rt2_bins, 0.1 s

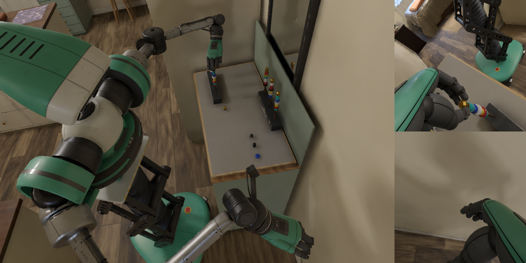R 578 -172 1158, 0 0 -100, 100 0 0, 96, tips 15 -12 123, 21 106 124, 4 106 125, -13 107 122, -28 104 102. L 230 637 1044, 0 0 -100, 4 100 -1, 9, tips 16 -35 124, 24 -59 125, 6 -59 126, -10 -43 55, -22 -42 51. Base. Camera 505 -377 1865, -25 57 -78, 96 22 -14

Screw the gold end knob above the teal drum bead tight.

0 128 128 128 128 128 128 0 128 128 128 128 128 128 128 128 128 128 128 128 128 128 128 128 128 127 128 128 162 227 128 128 128 128 127 129 128 127 129 128 128 128 128 128 128 128 128 128
